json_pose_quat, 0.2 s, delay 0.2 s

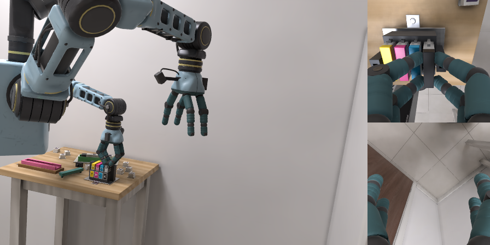R 398 -315 1134, 0 0 -100, 0 100 0, 112, tips 19 -66 131, 19 66 131, -19 66 131, -19 -66 131. L 401 214 881, -1 1 -100, 69 -72 -2, 8, tips 18 12 130, 19 -12 129, -19 -12 130, -19 13 130. Base. Camera -35 -1015 1269, 52 84 -15, 85 -51 11
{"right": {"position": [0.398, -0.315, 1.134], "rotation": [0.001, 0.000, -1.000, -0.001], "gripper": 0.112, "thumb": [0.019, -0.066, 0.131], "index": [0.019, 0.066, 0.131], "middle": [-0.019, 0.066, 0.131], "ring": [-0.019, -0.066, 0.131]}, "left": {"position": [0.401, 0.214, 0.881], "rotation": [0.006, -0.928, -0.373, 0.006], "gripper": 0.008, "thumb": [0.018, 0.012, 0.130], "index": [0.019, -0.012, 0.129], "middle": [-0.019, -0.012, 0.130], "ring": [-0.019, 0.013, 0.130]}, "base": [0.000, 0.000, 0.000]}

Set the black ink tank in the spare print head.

{"right": {"position": [0.399, -0.315, 1.134]}, "left": {"position": [0.401, 0.214, 0.886], "rotation": [0.006, -0.928, -0.373, 0.007], "gripper": 0.010, "thumb": [0.018, 0.014, 0.130], "index": [0.019, -0.015, 0.129], "middle": [-0.019, -0.014, 0.130], "ring": [-0.019, 0.015, 0.130]}}
